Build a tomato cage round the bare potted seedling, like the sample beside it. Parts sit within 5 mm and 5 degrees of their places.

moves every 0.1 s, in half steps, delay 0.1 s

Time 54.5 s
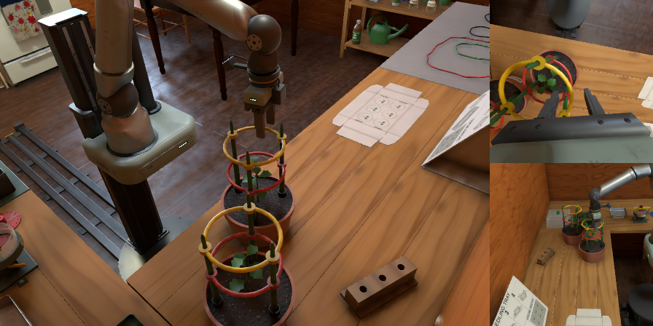C542 R502633429500600500544500590050e425547468

R500478500
R497454500
R486430506
R472416515
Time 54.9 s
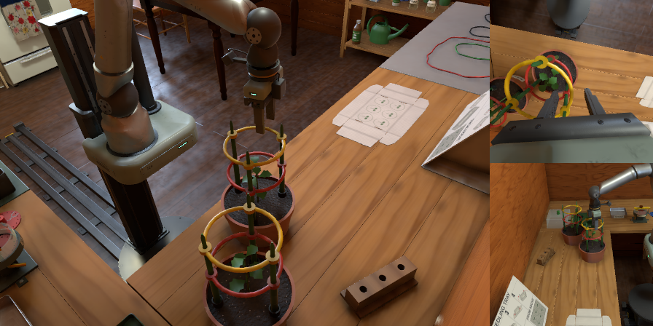C542 R502626429500600500544500590050e422546470

R451414525
R437424534
R435432534
R443440531
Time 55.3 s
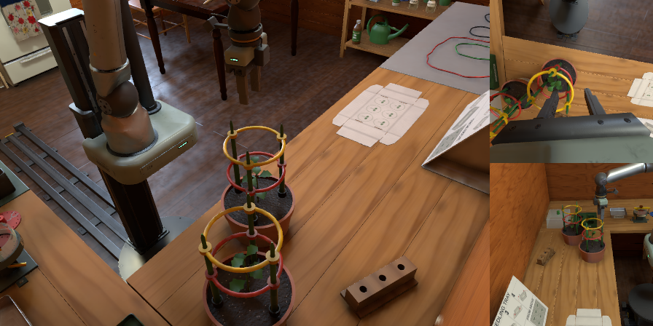C542 R490608435501600500544500590050e408542478

R458456521
R475474512
R490490505
hold
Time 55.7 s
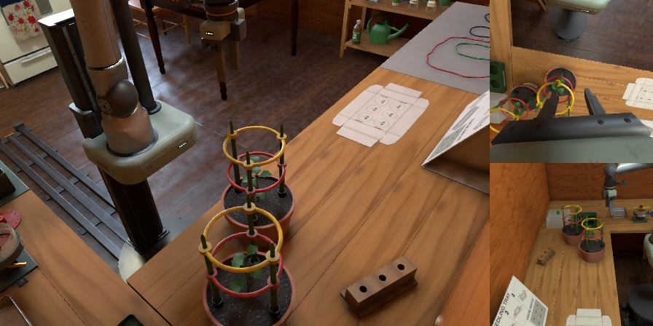C542 R482599439500600500544500590050e402541481

hold
R500500500
hold
hold
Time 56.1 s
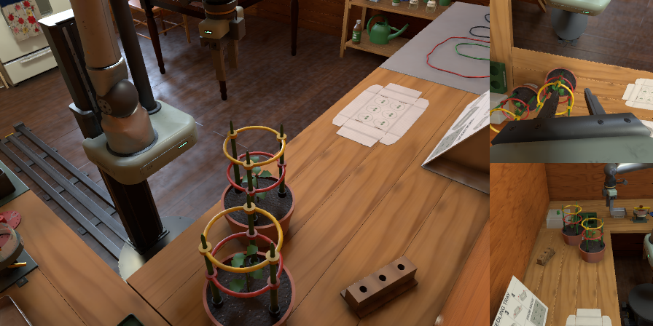C542 R482599440500600500544500590050e402541481

hold
hold
hold
hold
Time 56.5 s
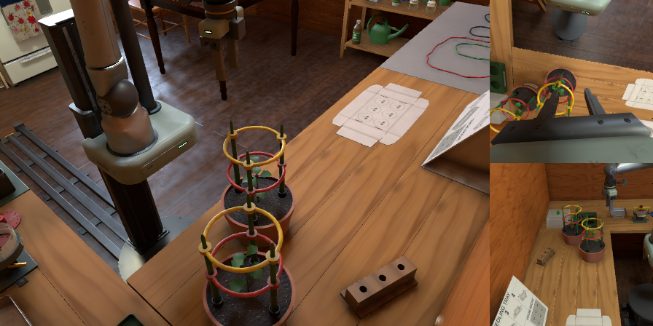C542 R482599440500600500544500590050e402541481

done
